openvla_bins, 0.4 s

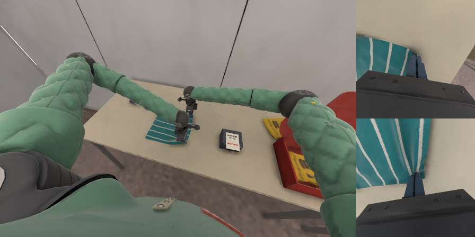R 101 -24 908, 11 67 73, 26 -73 63, 2. L 38 143 765, 11 67 73, -26 73 -63, 2. Base. Head 17 49. Camera 711, 0 -65 -76

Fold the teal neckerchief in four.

132 101 94 116 163 103 7 129 101 94 116 162 104 7 128 128 128 128 128
